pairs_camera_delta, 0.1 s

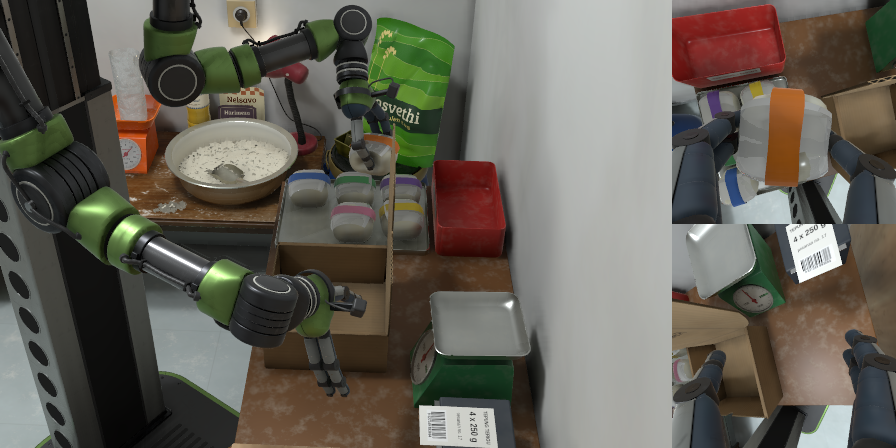R 14 177 1291, 41 56 72, -21 83 -53, 126, tips 0 -75 146, 12 74 147, -12 74 147. L 77 -139 1666, 33 84 42, -34 52 -78, 65, tips 0 41 145, 12 -41 147, -12 -40 146. Base. Camera 1098, 0 -80 -60

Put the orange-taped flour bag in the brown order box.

R: position x=+0 y=+0 z=+0 index index_x=+0 index_y=+0 index_z=+0 middle middle_x=+0 middle_y=+0 middle_z=+0 | L: position x=-39 y=+42 z=-36 rotation rx=+0.5 ry=+3.8 rz=+9.1 grip=-14 thumb thumb_x=+0 thumb_y=-9 thumb_z=-1 index index_x=+0 index_y=+8 index_z=-1 middle middle_x=+0 middle_y=+9 middle_z=-1 | base forward=+0 left=+0 turn_left=+0.0
